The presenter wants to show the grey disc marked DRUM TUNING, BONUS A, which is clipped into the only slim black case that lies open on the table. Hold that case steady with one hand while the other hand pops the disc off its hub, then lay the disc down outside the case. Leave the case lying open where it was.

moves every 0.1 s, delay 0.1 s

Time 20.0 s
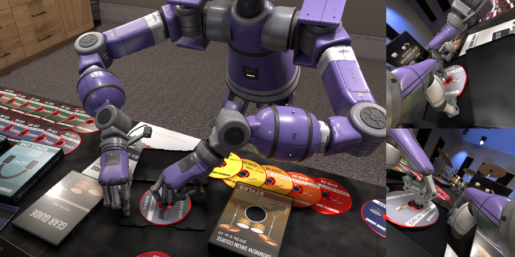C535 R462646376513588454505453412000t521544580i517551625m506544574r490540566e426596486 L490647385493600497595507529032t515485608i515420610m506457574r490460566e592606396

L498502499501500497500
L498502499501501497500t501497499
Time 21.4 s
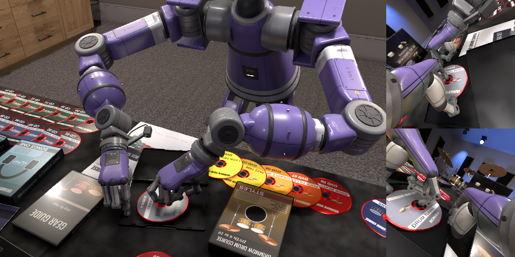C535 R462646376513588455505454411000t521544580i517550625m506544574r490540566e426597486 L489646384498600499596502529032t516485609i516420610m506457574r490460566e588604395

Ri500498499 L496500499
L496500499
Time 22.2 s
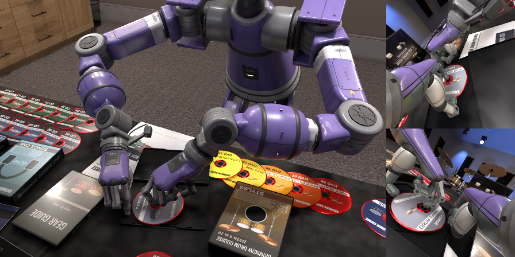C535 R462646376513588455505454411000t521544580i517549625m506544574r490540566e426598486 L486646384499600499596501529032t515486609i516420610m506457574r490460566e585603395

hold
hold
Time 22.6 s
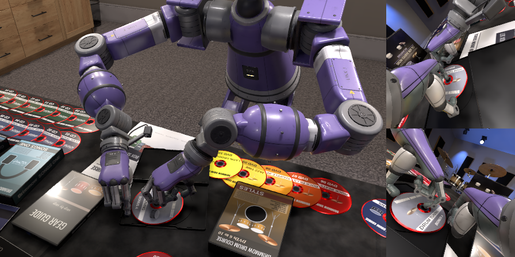C535 R462646376513588455505454411000t521544580i517550625m506544574r490540566e426598486 L486646384499600499596502529032t515486609i516420610m506457574r490460566e585603395

hold
hold
L500501500
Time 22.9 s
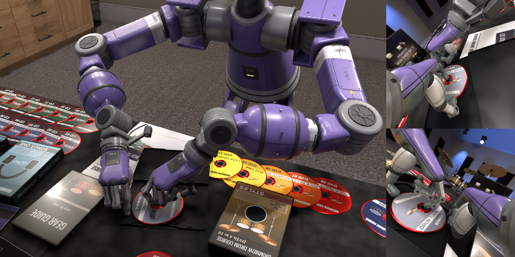C535 R462646376513588455505454411000t521544580i517550625m506544574r490540566e426598486 L486646384499600499596502529032t515486609i516420610m506457574r490460566e585603395

Ri500501500 L501502501
L501503501501500498500
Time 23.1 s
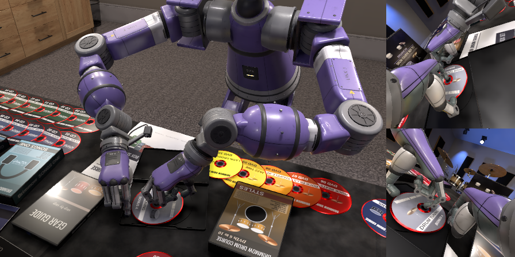C535 R462646376513588455505454411000t521544580i517550625m506544574r490540566e426598486 L486646384499600499596502529032t515486609i516420610m506457574r490460566e585603395

L501504500501500496500
Ri500501500 L500503499501500497500
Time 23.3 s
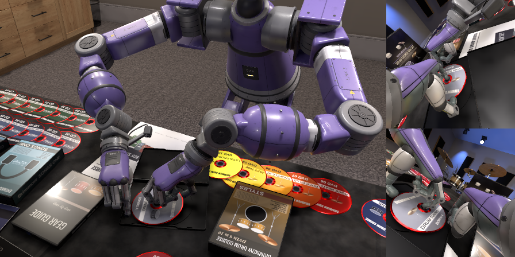C535 R462646376513588455505454411000t521544580i517550625m506544574r490540566e426598486 L487647384500600500596500529032t515486609i516420610m506457574r490460566e584604395

hold
Ri499502500
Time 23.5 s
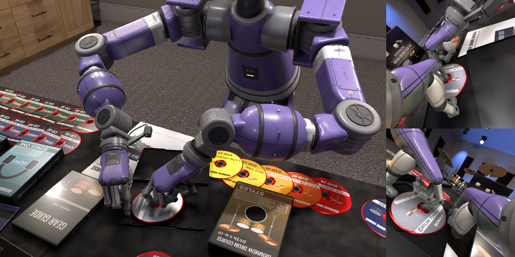C535 R462646376513588455505454411000t521544580i517550625m506544574r490540566e426598486 L487647384502600500596498529032t515486609i516420610m506457574r490460566e583603395

hold
hold
Li500500499
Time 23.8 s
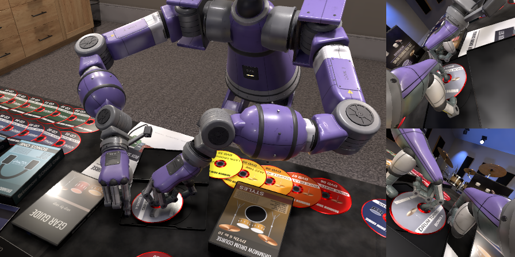C535 R462646376513588455505454411000t521544580i517550625m506544574r490540566e426598486 L487647384502600501596498529032t515486609i516420610m506457574r490460566e583603395

hold
L499502499t500501500
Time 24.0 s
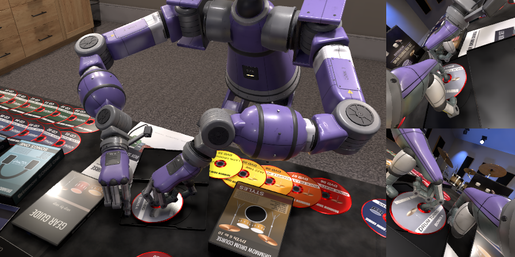C535 R462646376513588455505454411000t521544580i517550625m506544574r490540566e426598486 L487647384502600501596498529032t515486609i516421609m506457574r490460566e583603395

hold
hold
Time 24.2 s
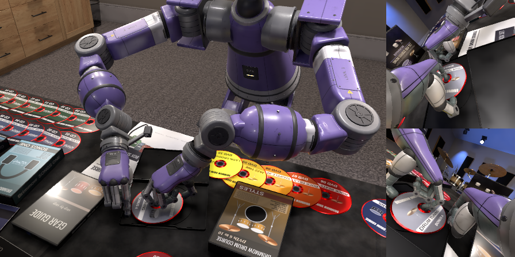C535 R462646376513588455505454411000t521544580i517551625m506544574r490540566e426598486 L487648384502600501596498529033t515486609i516421609m506457574r490460566e583603395

Li500499501
Lt500499500
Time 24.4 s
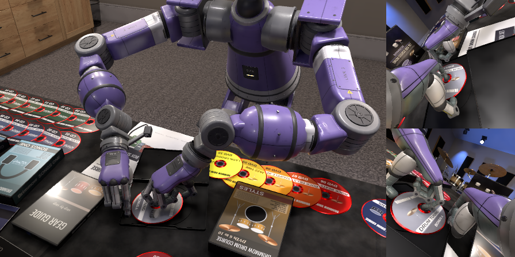C535 R462646376513588455505454411000t521544580i517551625m506544574r490540566e426598486 L487648384502600501596498529033t515487609i516421609m506457574r490460566e583603395

Lt501496498i501503499
Lt501494498i501505498
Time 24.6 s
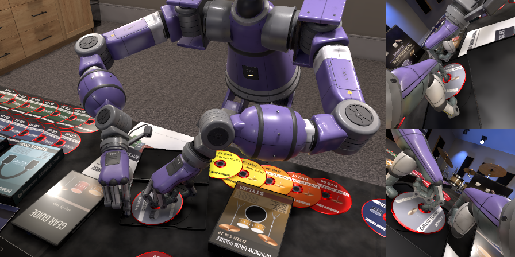C535 R462646376513588455505454411000t521544580i517551625m506544574r490540566e426598486 L486648384502600501596498529033t515486609i516420610m506457574r490460566e583603395

Lt500500499i500501500
Lt500499500i500502500
Lt499496500i500504500m500500497r500500497
hold
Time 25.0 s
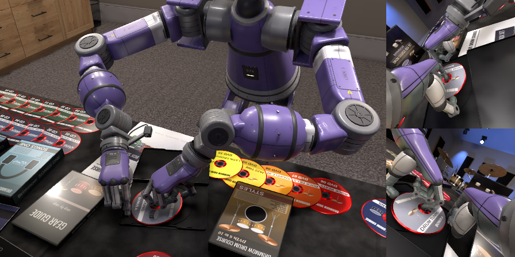C535 R462646376513588455505454411000t521544580i517551625m506544574r490540566e426598486 L486648384502600501596498529031t516485608i516421609m506457574r490460566e583603395

Lt500495499i500504499m500500497r500500497
Lm500500497r500500497
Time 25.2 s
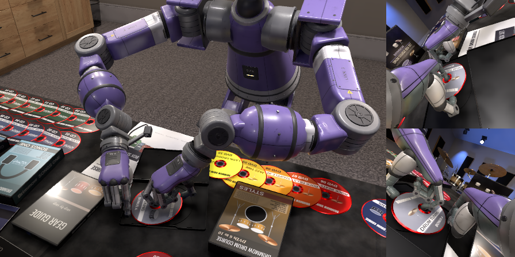C535 R462646376513588455505454411000t521544580i517551625m506544574r490540566e426598486 L486648384502600501596498529030t515484608i516422609m506457572r490460564e583603395

R501506500 Lm500500497r500500497
Lm500500497r500500497
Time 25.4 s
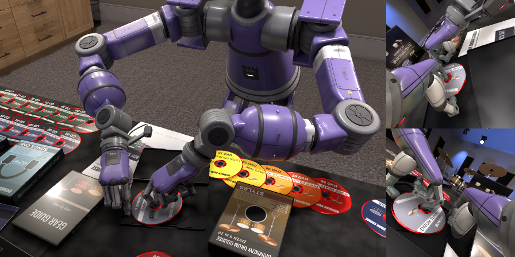C535 R462646376513588455505454411000t521544580i517551625m506544574r490540566e426598486 L486648384502600501596498529030t516484608i516422608m506457570r490460562e583603395

Lm500500497r500500497
R501504501
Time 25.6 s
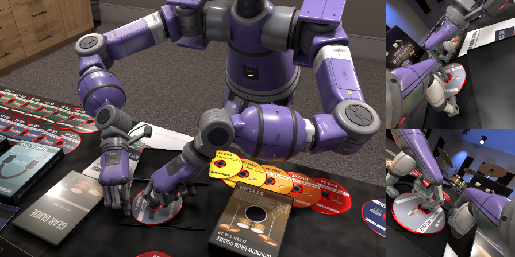C535 R462646376513588455505454411000t521544580i517550625m506544574r490540566e426597486 L486648384502600501596498529030t516484608i516422608m506456568r490460560e583603395

R501498501e500501501 L501499500m501500497r500499498
R500490501i500502500e498497503 L502496500
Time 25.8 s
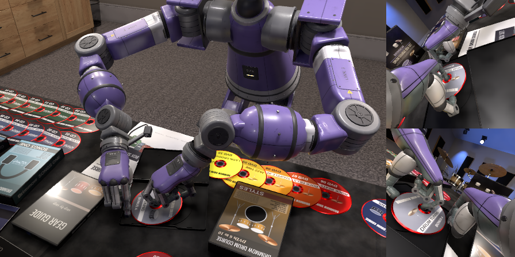C535 R462646376513588455505454411000t521544580i517551625m506544574r490540566e426597486 L486648384502600501596498529030t516484608i516422608m506456567r490460558e583603395

R497482503e496490504 L502493500
R493475508i500501500 L501489500t500497500m500499499r499499499
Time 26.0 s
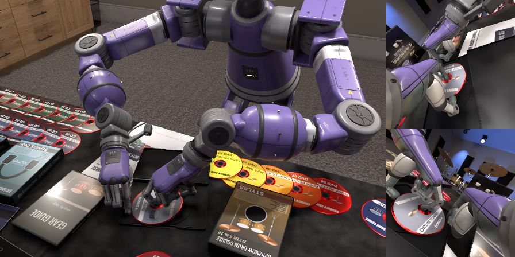C535 R462644376513589456505455411000t521544580i517549625m506544574r490540566e426597487 L487647384502600501596498529029t516484607i516422608m507456565r490459558e584603395

R487470517i499500500 L498484499t501496499i501505498m500499500r499499500
R481467525i499500500 L494479495500499500500
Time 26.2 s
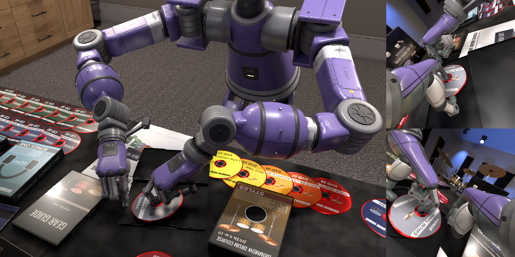C535 R461639378513589456505455411000t521544580i517548624m506544574r490540566e424594489 L487645384502600501596498529029t516483607i516422608m507456564r490458557e584602395

R478468531i500502501 L484475487500495500500t501495499r500499500e483484496
R477471534i500501500 L475475478499490501500t500495499m500500499r500499499e473482497
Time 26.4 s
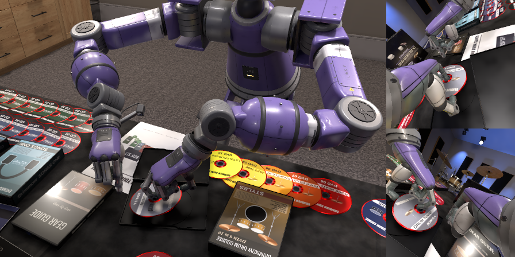C535 R457632383513589455505454411000t521544580i517547624m506544574r490540566e422588495 L486640383502600501595498530029t516483607i516423608m507456564r489458557e582600394

R477475536 L469483473499488501500e466486501
R475476537 L466492470499488502500
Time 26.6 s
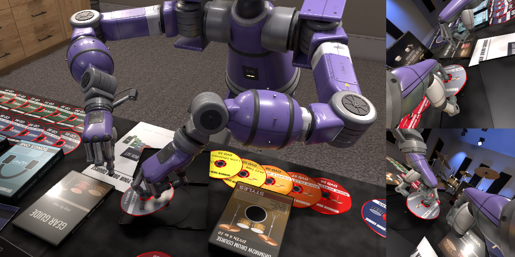C535 R452626390513589455505454411000t521544580i517548625m506544574r490540566e420583503 L481635378502600501593498536029t516483607i516423608m507455564r489457557e577596393

R475477538i500499500 L464501468499488502500
R477480535i500498500 L467507471499489501500
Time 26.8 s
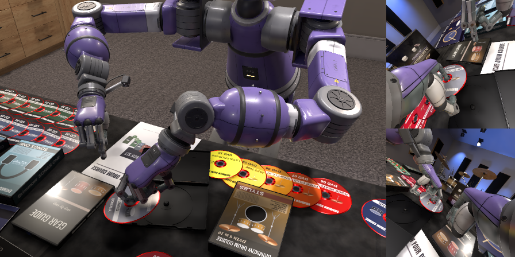C535 R446620399513588455505454411000t521544580i517548624m506544574r490540566e420578513 L474633372501600501590499545029t516483607i516423608m507456563r489457556e568594395

R485487524i500499500 L477509480498492501500
R493494512i500501500 L487510488498495501500
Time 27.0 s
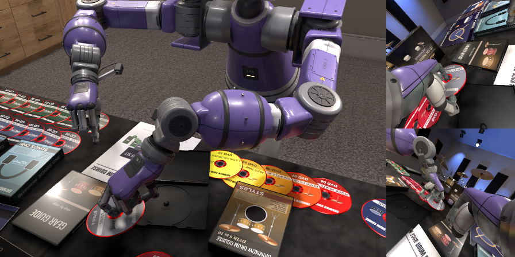C535 R441616406513588455505454411000t521544580i517547624m506544574r490540566e421577522 L466634365500600501586499552029t516483607i516423608m507456563r489457556e559593397

R497497505 L492510491499496501500
R498498504 L492510492499496501500
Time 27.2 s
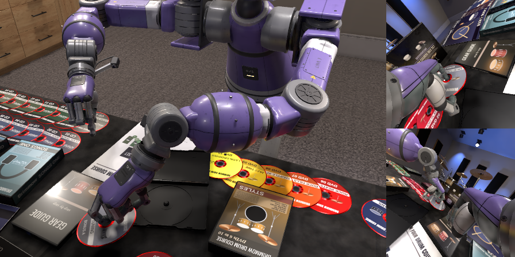C535 R440614409513588455505454411000t521544580i517547624m506544574r490540566e421577525 L463636363500600500584500555029t516483607i516423608m507456563r489457556e555593399

R498498505i500502501e501488503 L492509494499496501500e494502504
R497497506i500502501e502483504 L493508493499496501500e488500505
